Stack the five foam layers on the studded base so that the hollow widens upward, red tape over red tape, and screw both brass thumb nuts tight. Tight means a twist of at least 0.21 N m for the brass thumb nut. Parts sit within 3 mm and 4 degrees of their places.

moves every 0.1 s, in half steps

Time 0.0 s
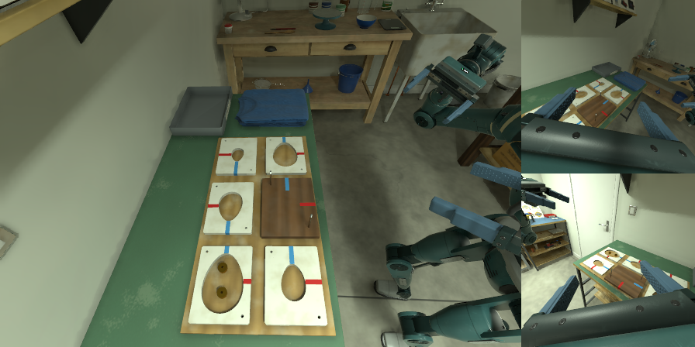C550 R599590378421529446439471574110e654643436 L569573303444527578582507557110e591623223

hold
B502498501
B508494504
B516488507
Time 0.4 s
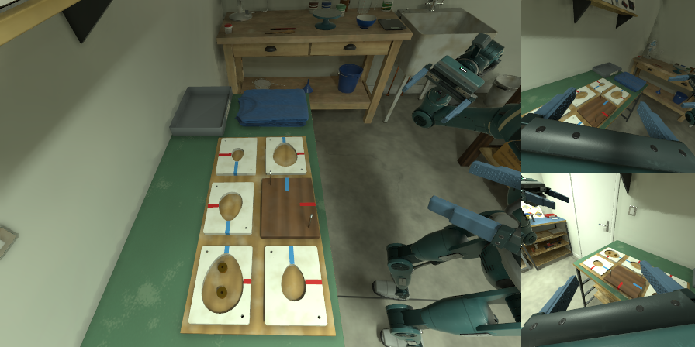C550 R597590379421529446439471573110e652643437 L567573304443527578582507557110e590623224

B524481511
B531476514
B537472517
B542469519
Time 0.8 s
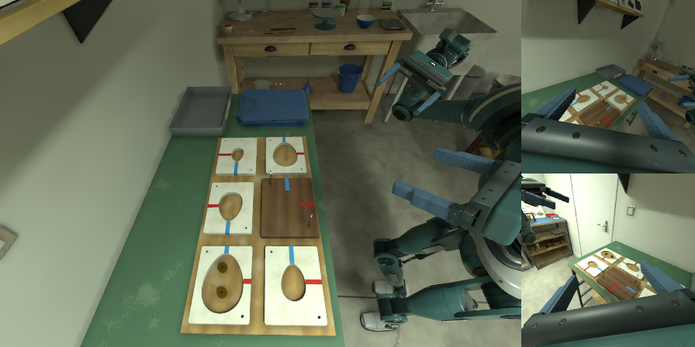C550 R582590389424529442435471571110e637643448 L556573312440527575579507561110e583623232

B545466520
B547465521
B546465521
B544467520
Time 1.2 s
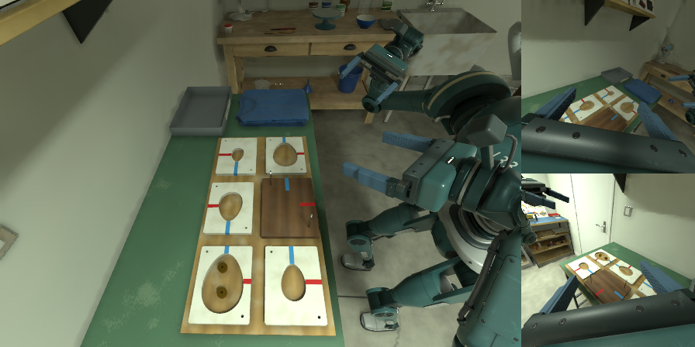C550 R563590400427529438432471567110e612643463 L541573322436528572576506565110e572623244

B541469519
B537473517
B531477514
B524481511
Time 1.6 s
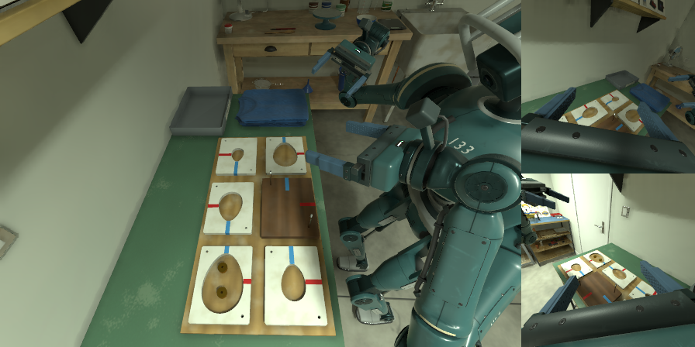C550 R544590409431529434428471563110e591643474 L526573330432528568572506569110e562623254

B516487508
B508494504
hold
hold
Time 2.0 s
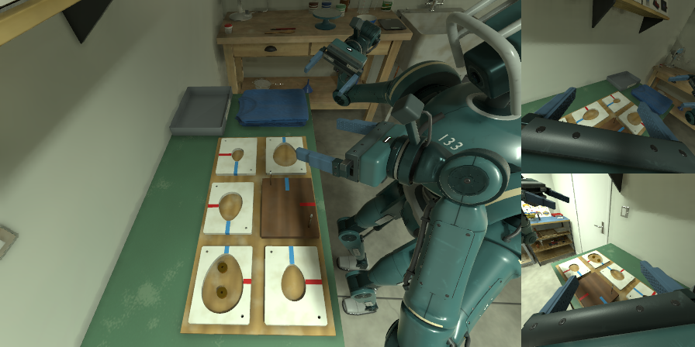C550 R541590411431529433427471562110e585643477 L524573332431527567571506570110e559623256

hold
hold
hold
hold
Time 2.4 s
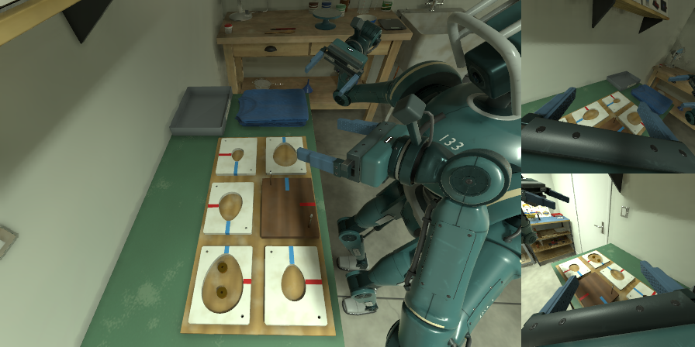C550 R541590411431529433427471562110e585643477 L524573332431527567571506570110e559623256

R500502500500500500460 L500500500500500500465
R492508502 L498506498498496498500
R484520503 L496516492496492494500
R470538507500502500500 L491534482492488490500
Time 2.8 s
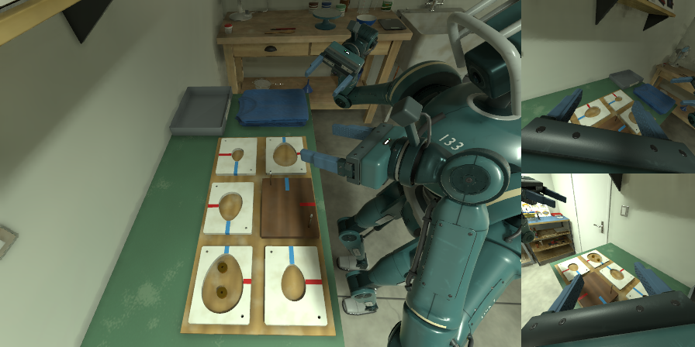C550 R538593411431529433427471562086e586646476 L523575330430531564569506573084e560622256

R453556512500506498500 L487554471489482486500
R439572515502518494500 L482576459487476481500
R431582519506532490500 L478592451487474479500
R427586523507546484500e516522489 L476602447487474477500
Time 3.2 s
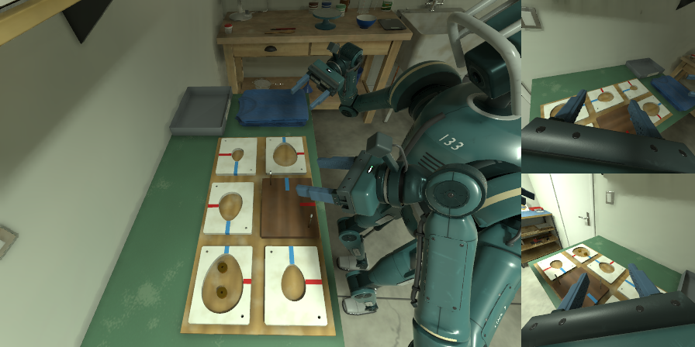C550 R525609415423535447437473573070e593655472 L519593322425546548556505583075e566626250

R427588527507558480500e497514486 L476606445487474475500
R431586529505566476500e477508479 L476606447489474478500
R435582531503570476500e459506468 L478604447491476478500
R439578529501570474500e449494470 L480604447493476478500
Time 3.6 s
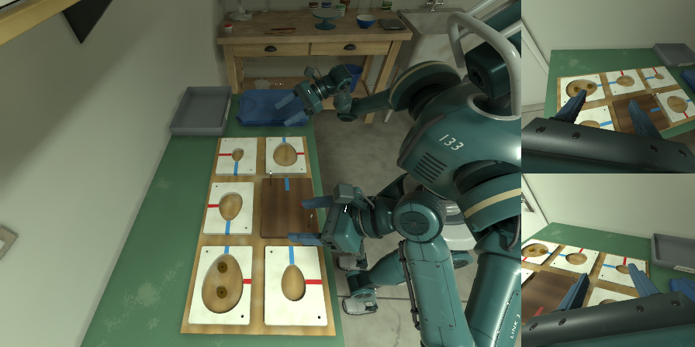C550 R510628421415550487473479594070e589658468 L514615310427562530540503591075e576632244

R443578528497570474500e443476480 L478604445493476476500
R447574526495572476500e439466483 L478604447493474476500
R451572526491572476500e435458483 L480604447495474476500
R455568524489572478500e435452481 L482602449495474476500
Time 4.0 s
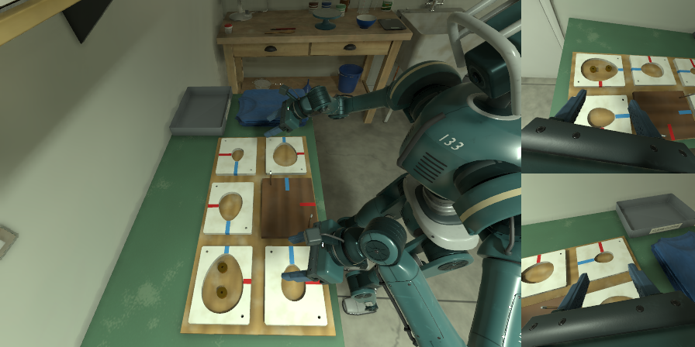C550 R499644427429566526521485597070e576652464 L509638299435575514523501597075e584636241

R459568522485572477500e437456473 L482596449497474474500
R461566516483570481500e443464464 L486580459499474476500
R463564514481570483500e448466460 L491566468499478478500
R465560513479570485500e452466460 L495542480499484484500
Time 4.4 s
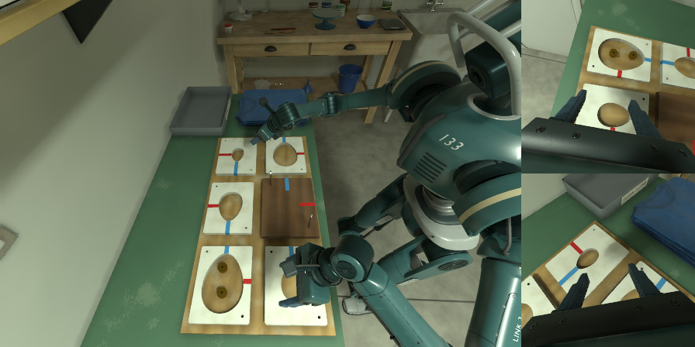C550 R491658430459578546566490575070e564643457 L506654290448585503506500600075e585639243

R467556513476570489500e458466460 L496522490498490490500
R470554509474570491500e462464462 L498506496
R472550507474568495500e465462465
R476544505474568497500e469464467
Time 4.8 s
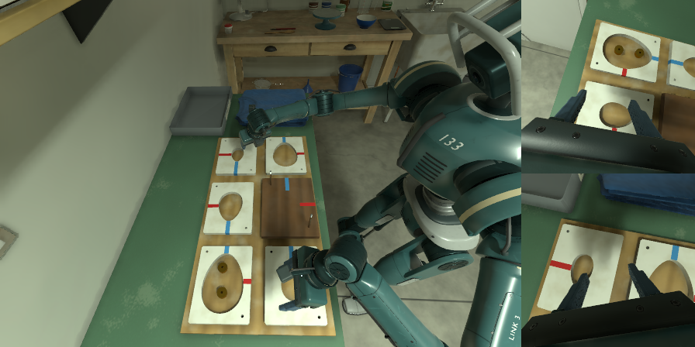C550 R485669432488589545594496534070e555635448 L506655290450587501503500600075e584640244

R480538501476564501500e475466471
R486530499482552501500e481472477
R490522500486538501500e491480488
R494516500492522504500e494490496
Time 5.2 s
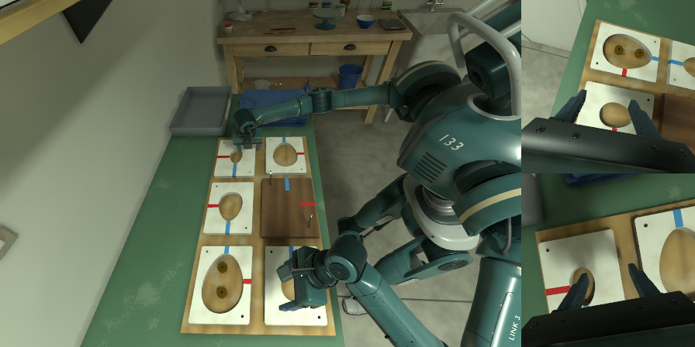C550 R482675432501594535600499499070e551629443 L506655290450587501503500600075e584640243

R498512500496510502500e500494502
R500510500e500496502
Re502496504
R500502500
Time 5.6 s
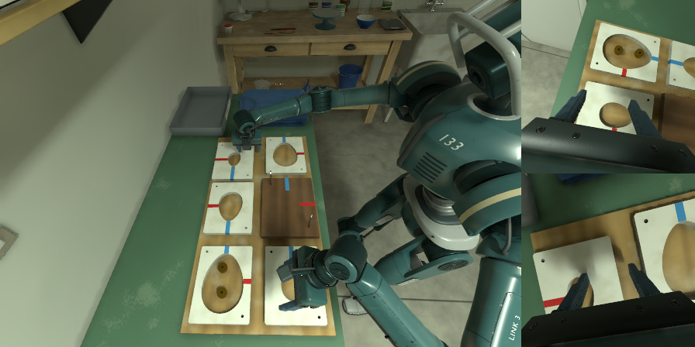C550 R482676432501594534600500497070e550628443 L506655290450587501503500600075e584640243

hold
hold
R496496492
R493492482
R487488471500500502500
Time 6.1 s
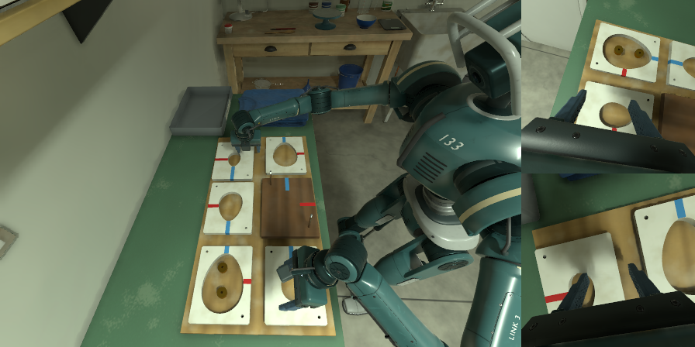C550 R481675430501594534600500497070e549628442 L506655290450587501503500600075e584640243

R487490469
R491498478
R495504488
R496506496
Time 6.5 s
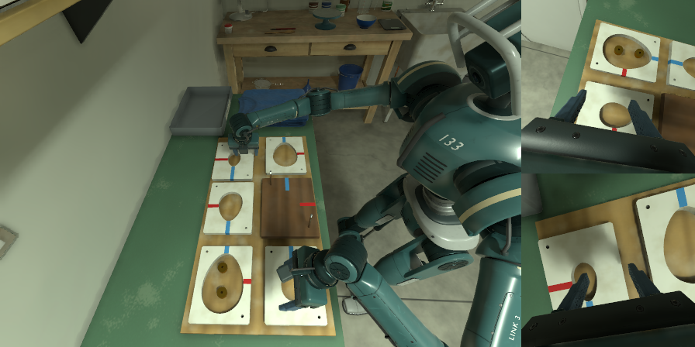C550 R479675426500594534600501497070e548626437 L506655290450587501503500600075e584640243

R498504498
R500504500
hold
hold
hold
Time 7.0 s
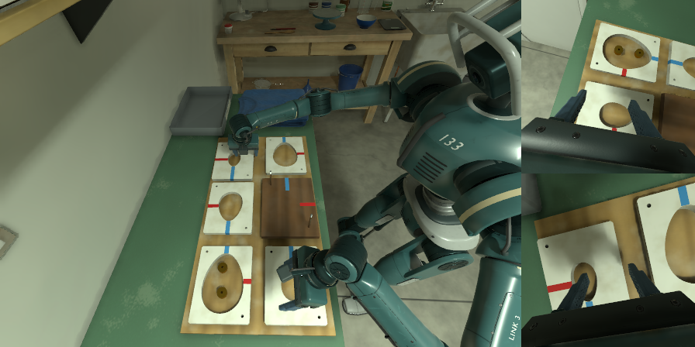C550 R479675426500594534600501497070e548627436 L506655290450587501503500600075e584640243

R500506500
R500514502
R502524502500500498500
R502528500
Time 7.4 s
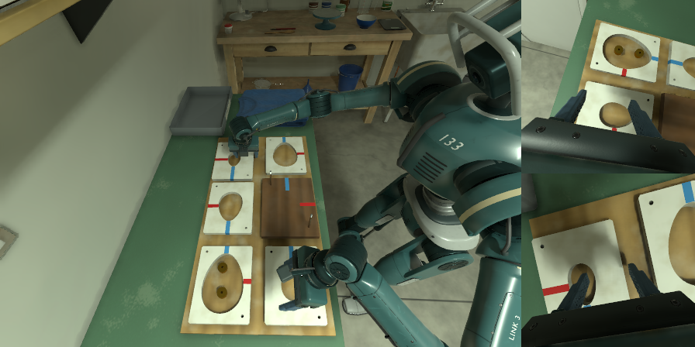C550 R479679426501594534600500497070e548628436 L506655290450587501503500600075e584640243

R500522500
R500514500
R500506500
hold
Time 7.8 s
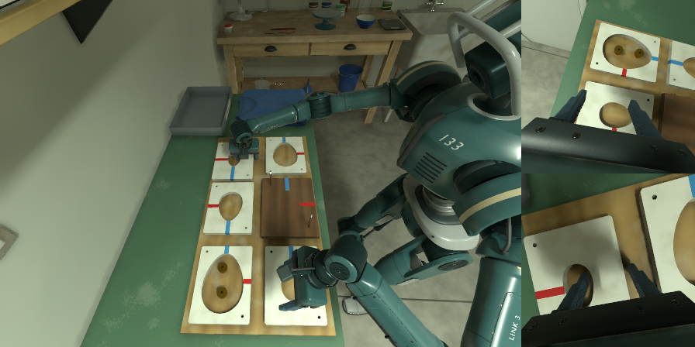C550 R479682426501594534600500497070e548629435 L506655290450587501503500600075e584640243

R500500500
R500500500500500500474
hold
hold
hold
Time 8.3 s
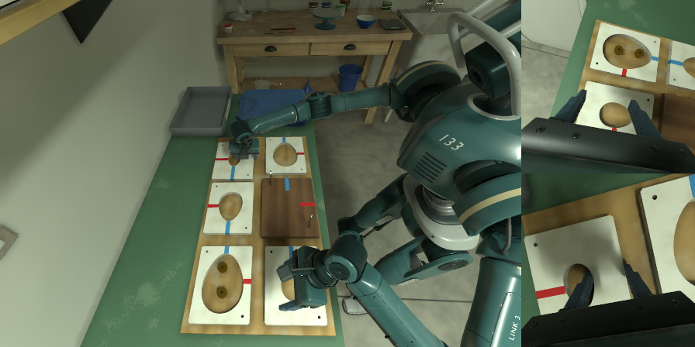C550 R479682426501594534600500497055e548629435 L506655290450587501503500600075e584640243

hold
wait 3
R500494500
R500486498
R500468498
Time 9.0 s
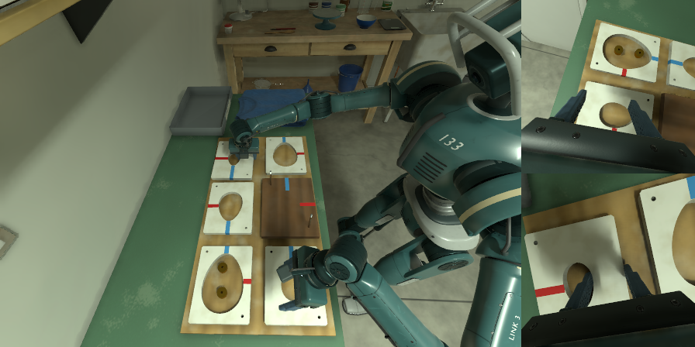C550 R479680426501594534600500497054e548628436 L506655290450587501503500600075e584640243

R504450496500498500500
R510430492500488500500
R516420489500478500500
R521420487500464500500e506466546
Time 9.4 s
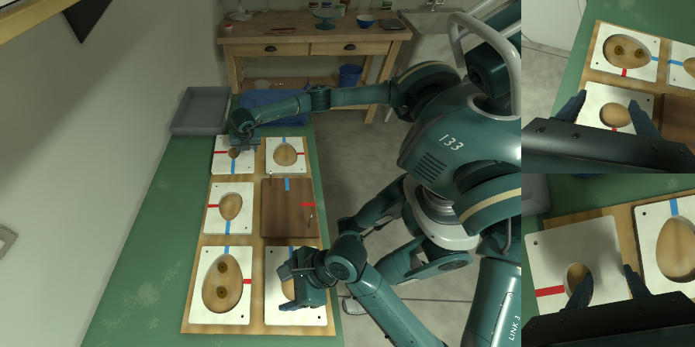C550 R481667424498594534600500506054e548624441 L506655290450587501503500600075e584640243

R527430483500450498500e510458554
R529446481500438498500e514460557
R529460477498432498500
R523470475498432498500
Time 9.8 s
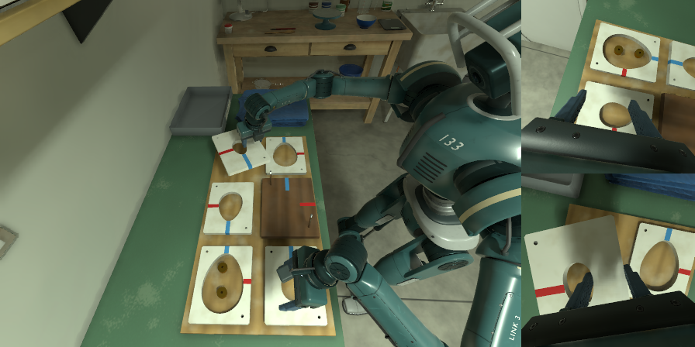C550 R486654420484594530588500547054e551617452 L506655290450587501503500600075e584640243

R521476473500432500500
R517482469500430500500
R515486467500430500500
R514490463498432500500
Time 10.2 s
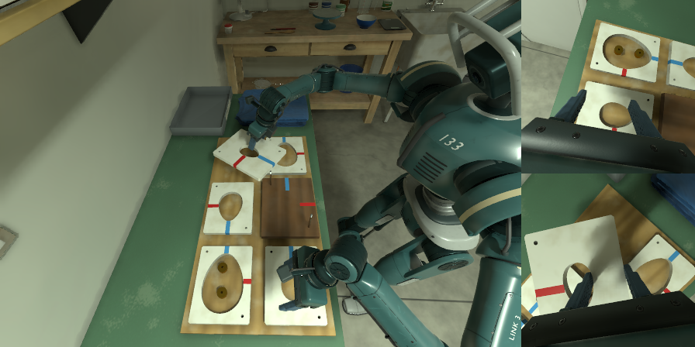C550 R490650414471594519554499584054e554615458 L506655290450587501503500600075e584640243

R514492459498432500500
R512496454500432500500
R512496450500432500500
R512498448498432500500
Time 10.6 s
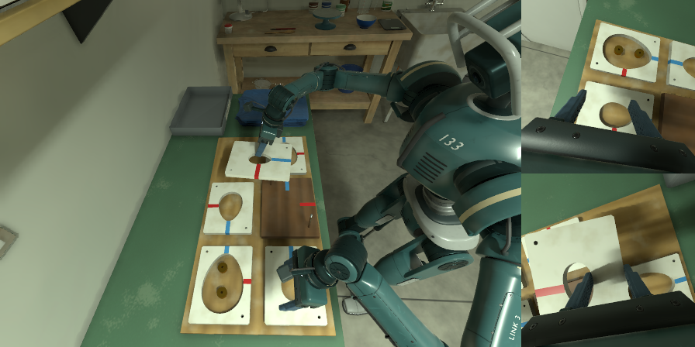C550 R493649404466594503506499600054e556615461 L506655290450587501503500600075e584640243

R510500446498432500500
R510500442500430500500
R513502438500430500500
R515502437498432500500
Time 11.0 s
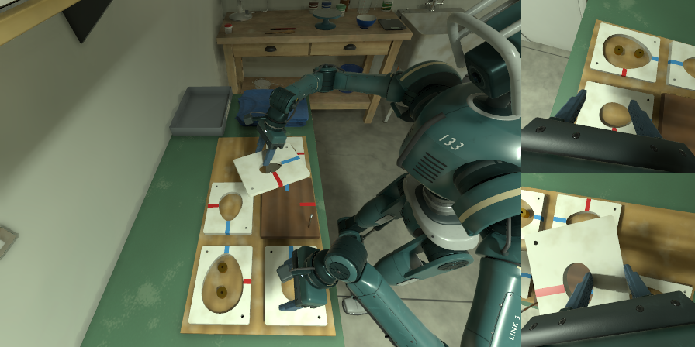C550 R495649392469594486456499590054e555616459 L506655290450587501503500600075e584640243

R517504437498432500500
R519504435498432500500
R519506435500432500500
R521506435500432500500
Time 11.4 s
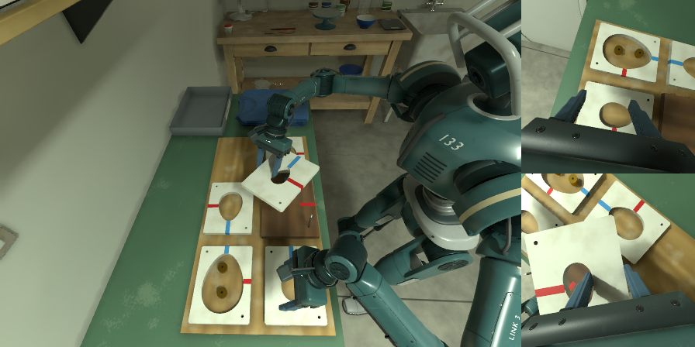C550 R498650378480594472418500558054e552617453 L506655290450587501503500600075e584640243

R523506437498432502500
R520506445498436502500
R516506453498442500500
R511508466500456500500
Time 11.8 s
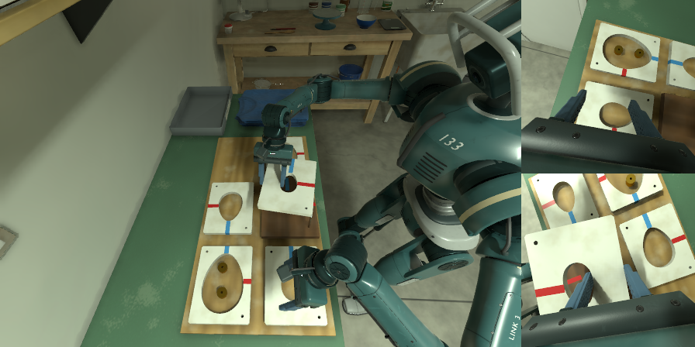C550 R503652365495594466401500514054e548618444 L506655290450587501503500600075e584640243

R507510480500472500500
R504512490500486500500
R502512498
R500510500
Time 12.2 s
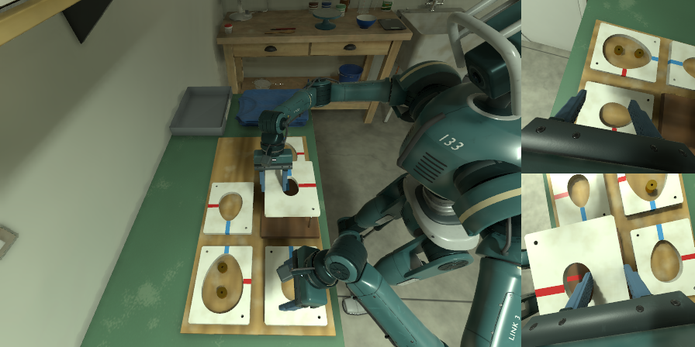C550 R504654363500594466400500500054e547619441 L506655290450587501503500600075e584640243

R500506500
hold
hold
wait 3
R498504500502500502500
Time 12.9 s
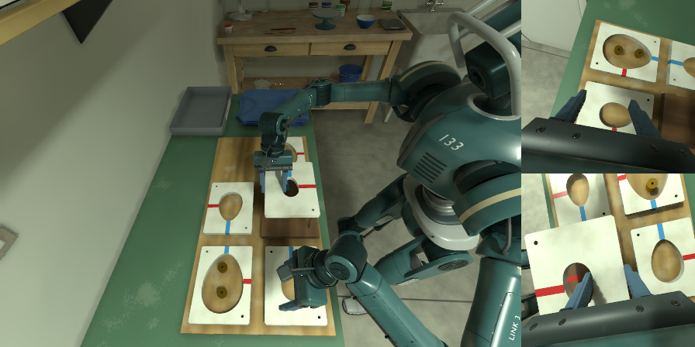C550 R504655363499594466400500501054e547620441 L506655290450587501503500600075e584640243

R498508500
R500512498
R500516498
R500520500
